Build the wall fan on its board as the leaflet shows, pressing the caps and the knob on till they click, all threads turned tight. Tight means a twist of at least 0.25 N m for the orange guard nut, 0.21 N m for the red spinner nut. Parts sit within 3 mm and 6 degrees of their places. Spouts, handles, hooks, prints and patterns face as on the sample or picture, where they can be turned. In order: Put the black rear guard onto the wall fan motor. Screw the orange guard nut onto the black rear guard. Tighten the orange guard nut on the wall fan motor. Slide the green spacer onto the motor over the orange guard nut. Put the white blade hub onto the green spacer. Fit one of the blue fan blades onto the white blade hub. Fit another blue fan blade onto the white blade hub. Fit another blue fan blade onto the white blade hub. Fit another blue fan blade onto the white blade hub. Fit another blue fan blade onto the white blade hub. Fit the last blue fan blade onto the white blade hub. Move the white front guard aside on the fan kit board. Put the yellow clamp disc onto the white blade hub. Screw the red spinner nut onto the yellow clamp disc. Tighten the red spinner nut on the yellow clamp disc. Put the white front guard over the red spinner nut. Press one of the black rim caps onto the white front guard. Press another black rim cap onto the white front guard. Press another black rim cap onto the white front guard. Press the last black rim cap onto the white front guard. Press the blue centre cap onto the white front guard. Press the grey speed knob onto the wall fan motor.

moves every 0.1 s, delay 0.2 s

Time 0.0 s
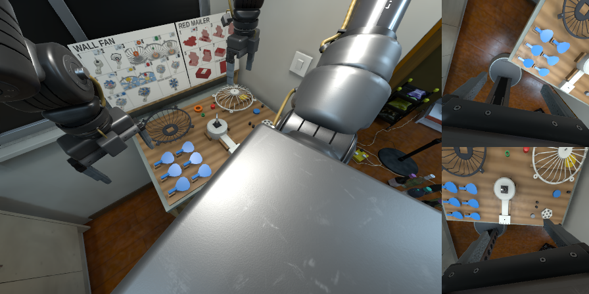C555 R520572379500600500562500578110e574488349 L446581296500600500562500578110e422482241 E448555

hold
R500498500 L500498500
R500492500e500493500 L500493500e500493500
R500484500e500484500 L500485499e500485500
R500477499e500477500 L500477499e500477499
R500472499e500474498 L500472499e501474498
R500472499e500474498 L500471499e501474498
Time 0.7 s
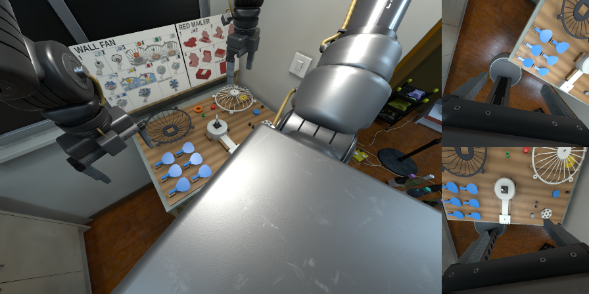C555 R520572379500600500562500578110e574487349 L446580296500600500562500578110e422480241 E448555

R500474500e500476499 L500474500e500476499
R500478500e500478500 L500477500e500478500
R500478500e500478500 L500478501e500478500
R500478500e500478500 L500478500e500478500
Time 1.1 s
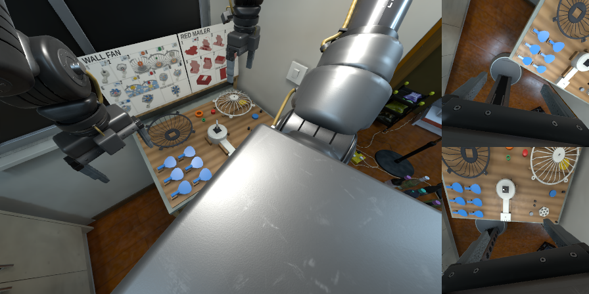C555 R520570379500600500562500578110e573487349 L446579296500600500562500578110e423480240 E448555

R500478499e500478501 L500479500e500478501
R500478499e500477501 L500478499e500477500
R500477499e500476500 L500477499e500476500
R500477500e500477500 L499477500e499477500
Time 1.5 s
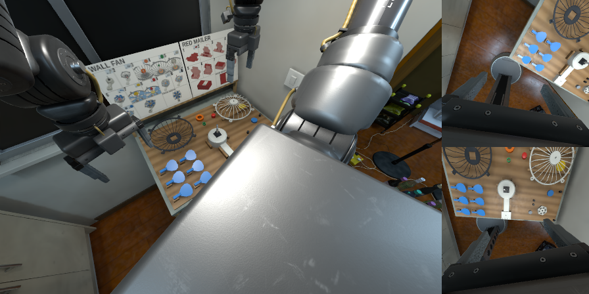C555 R520571379500600500562500578110e573486348 L446579296500600500562500578110e423480240 E448555

R500481500e500479502 L499481500e499479502
R500489500e500486503 L500489500e498486503
R500496500e500494502
hold
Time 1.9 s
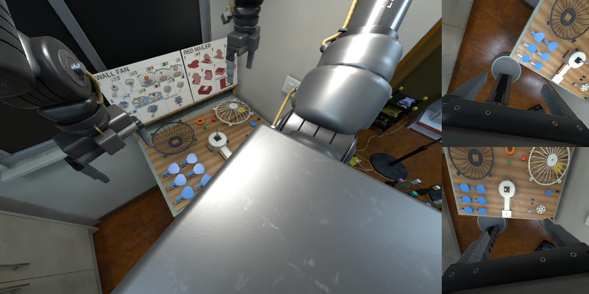C555 R520572379500600500562500578110e574487349 L446580296500600500562500578110e422481241 E448555

hold
hold
hold
hold
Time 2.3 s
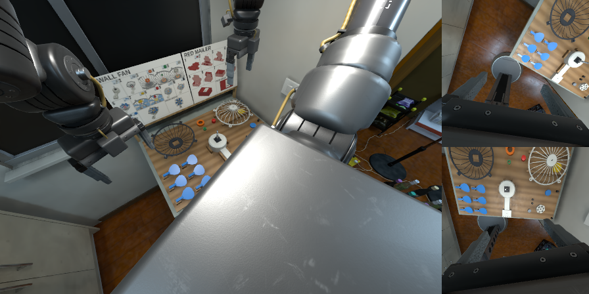C555 R520572379500600500562500578110e574488349 L446581296500600500562500578110e422482241 E448555

B500500505
B500500513
B500500524
R497499499 L498500499 B500500533
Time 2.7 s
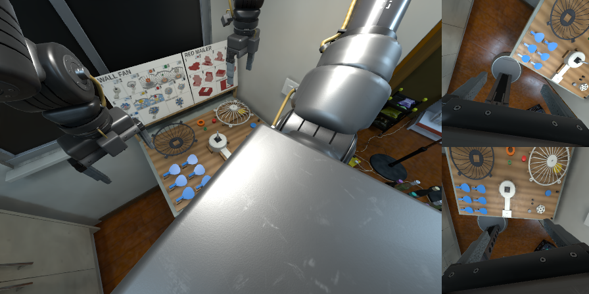C555 R520572379500600500562500578110e573488349 L446581296500600500562500578110e422482241 E448555

B500500542
B500500551
B500500559
R499500499 L499499499 B500500565
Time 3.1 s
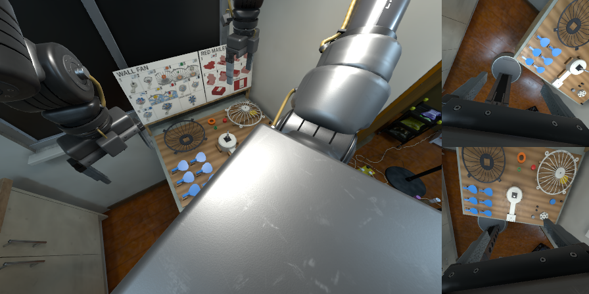C555 R520572379500600500562500578110e573488349 L446581296500600500562500578110e422482241 E448555

B500500571
B500500575
L499500498 B500500578
R499499499 B500500581
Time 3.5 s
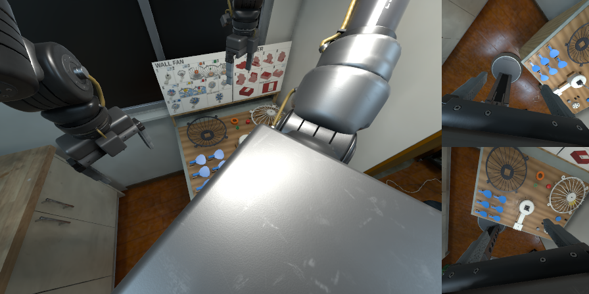C555 R519572379500600500562500578110e573488349 L445581295500600500562500578110e422482241 E448555

B500500583
B500500584
B500500582
B500500580
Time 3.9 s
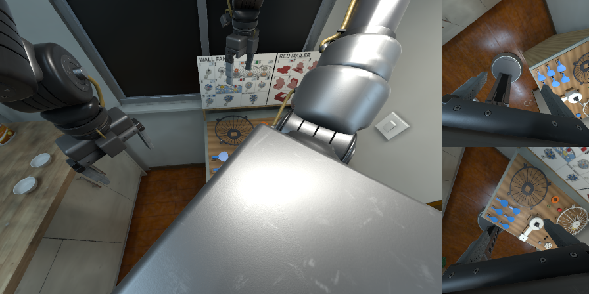C555 R519572379500600500562500578110e573488349 L445581295500600500562500578110e422482241 E448555

B500500578
B500500575
B500500569
B500500562
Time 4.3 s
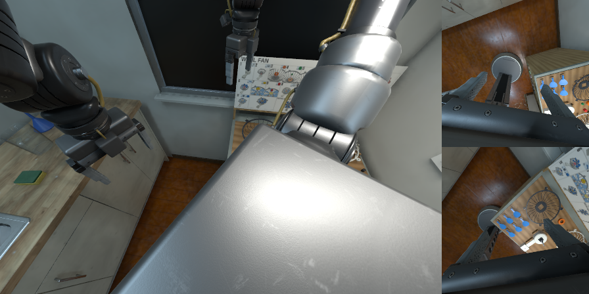C555 R519572379500600500562500578110e573488349 L445581295500600500562500578110e422482241 E448555

B500500555
B500500547
R502500500 B500500537
L502500501 B500500528
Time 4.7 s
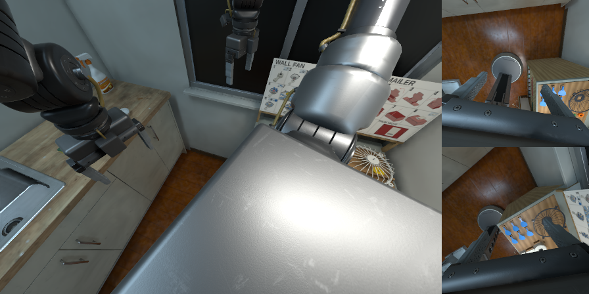C555 R519572379500600500562500578110e573488349 L445581295500600500562500578110e422482241 E448555

R502500500 B500500519
B500500509
R502500500 B495500498
B483500484
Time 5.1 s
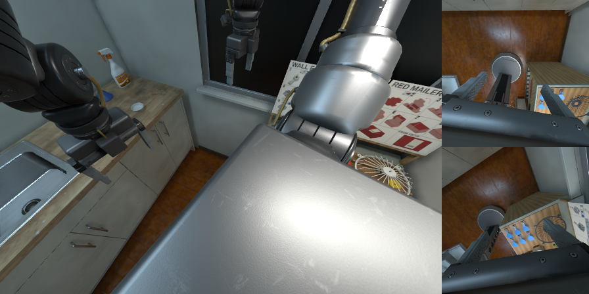C555 R520572379500600500562500578110e573488349 L446581296500600500562500578110e422482241 E448555

B467501468
R508498496 L507497497 B454502455
B445503448
B441503446
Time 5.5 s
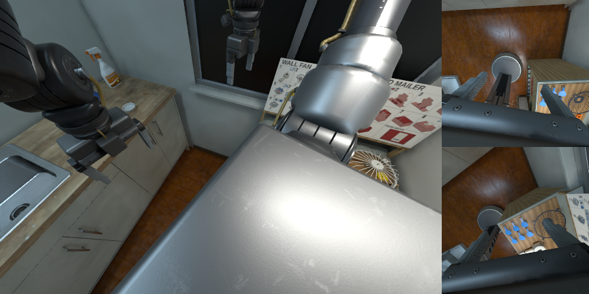C555 R521573379501600499562500578110e576488347 L446581295501600499562500578110e425482239 E448555

L504498496 B443503448
B451502456
B462501466
B475501478
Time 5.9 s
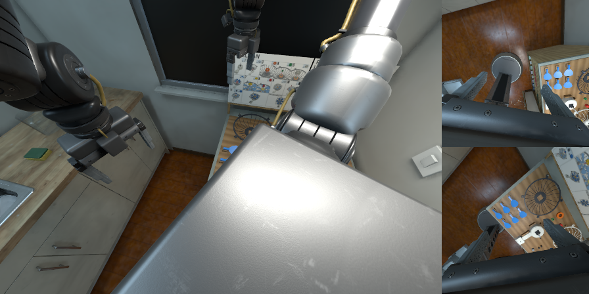C555 R520572379499600500562500578110e571489350 L445580296499600500562500578110e419482242 E448555

R492501503 B491500489
R495501503 L496501502 B504500489
B511500477
R497501503 B517500460
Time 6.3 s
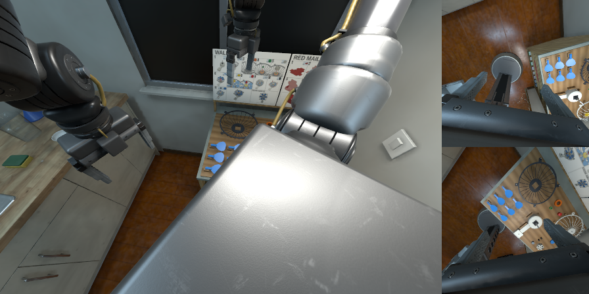C555 R520572379500600500562500578110e573488350 L445580296500600500562500578110e421482242 E448555

R501501502 L500501502 B522499447
B526499436
R504501501 L503500502 B528498429
B530498426
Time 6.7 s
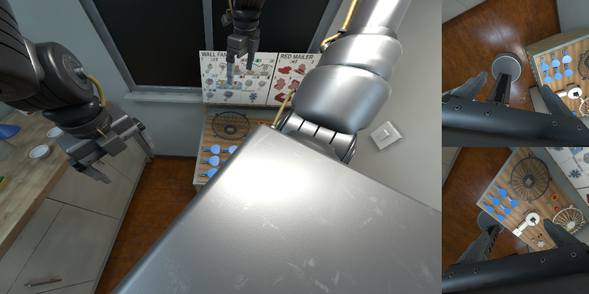C555 R520572379500600500562500578110e574488349 L446581296500600500562500578110e423482242 E448555

B531498426
B529498430
B526498435
B522499445
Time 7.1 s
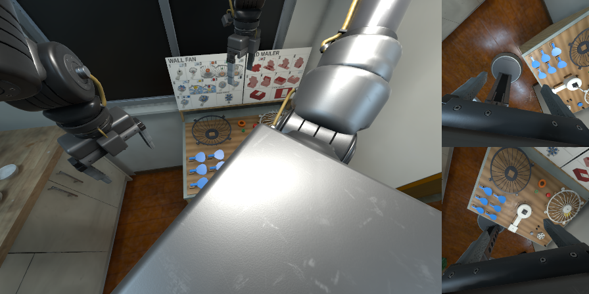C555 R520572379500600500562500578110e574488349 L446581296500600500562500578110e423482241 E448555

B517499460
R501499498 B512499473
L500499497 B506500488
R497498497
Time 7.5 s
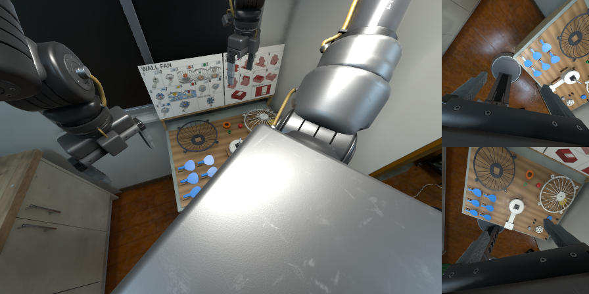C555 R520572379500600500562500578110e574488348 L446581296500600500562500578110e422482241 E448555

hold
hold
L500500499
R501501502
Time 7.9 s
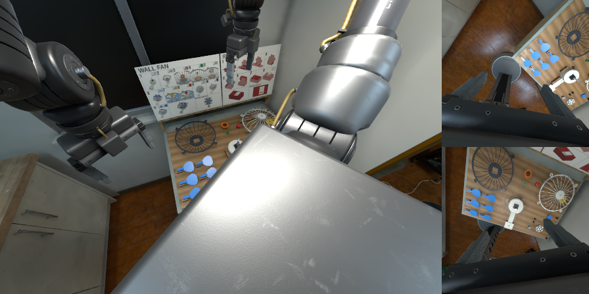C555 R520572379500600500562500578110e574488350 L446580296500600500562500578110e423482242 E448555

hold
hold
hold
hold
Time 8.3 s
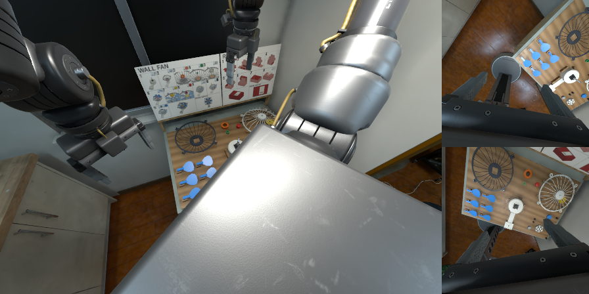C555 R520572379500600500562500578110e573488349 L446581295500600500562500578110e422482241 E448555

hold
E501499
E517491
E545476
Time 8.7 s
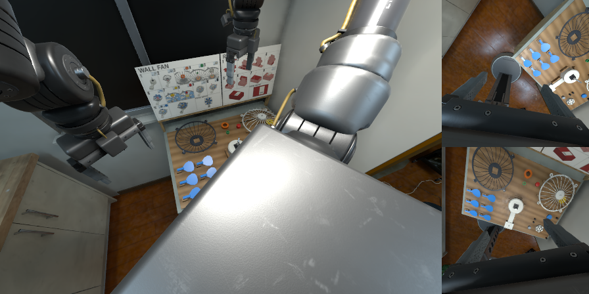C555 R520572379500600500562500578110e574488349 L446581296500600500562500578110e422482241 E448555

E578459
E599448
E600448
E578459
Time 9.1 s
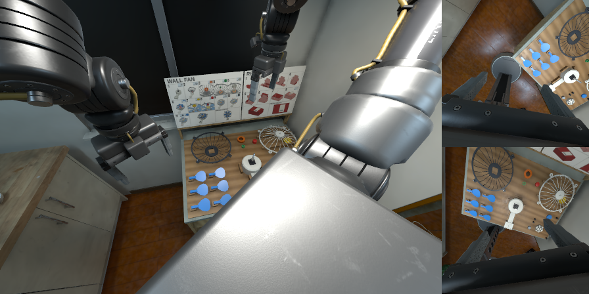C547 R557575368500600500580500560110e601491325 L464583306500600500580500560110e427484259 E463547

hold
hold
hold
hold
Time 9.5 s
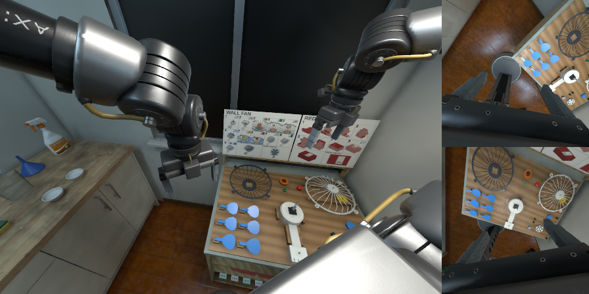C539 R591578347500600500593500537110e622494294 L485586311500600500593500537110e437487276 E478539

hold
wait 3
R503501500500501501500
R507504500501504501500
R512508499501507503500
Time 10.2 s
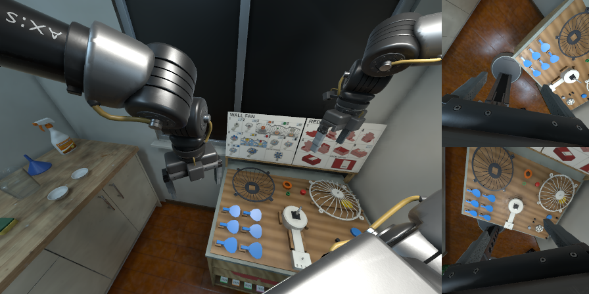C539 R592578346500600500593500536110e623494293 L485586311500600500593500536110e438487276 E478539

R518512499501510504500
R522517498501513505500e522521490
R525524498501516506500e525526489
R524531497500517507500
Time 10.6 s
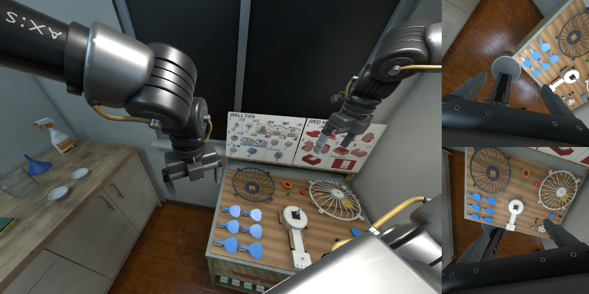C539 R598582346495600502597505524110e630500290 L485586311500600500593500536110e438487276 E478539

R521538496499518508500
R516544496498519509500
R510552496497519509500e526556498
R501557497495517509500e522560503
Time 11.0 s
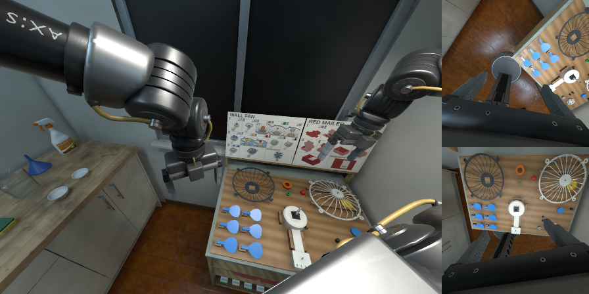C539 R607596344484599503599516500110e641516286 L485586311500600500593500536110e438487276 E478539

R490562497494515508500e516564510
R479564499493513507500e508563517
R468563500492510506500e501563524
R459559502492507505500e492559531
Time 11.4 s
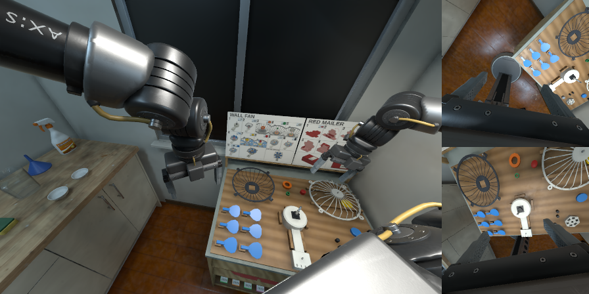C539 R604620343473596500594526477110e647539289 L485586311500600500593500536110e437487276 E478539

R452554504493504503500e484555536 Le499499500
R447549505493501500500e477548542
R445541507495499497500e470539545
R447533509497497495500e465527547
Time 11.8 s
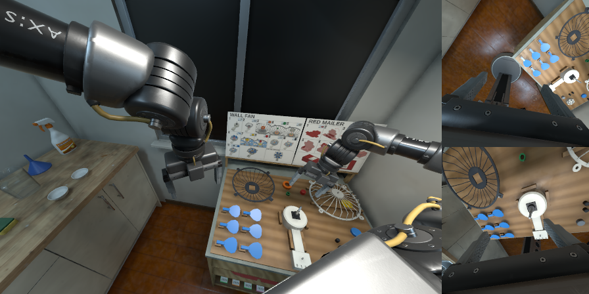C539 R587642345468595492591528468110e643561303 L485586311500600500593500536110e437487276 E478539

R450527509499496493500e462520545
R456519511501495492500e460510544
R462513512503494491500e460503540
R468509515504494490500e460497537
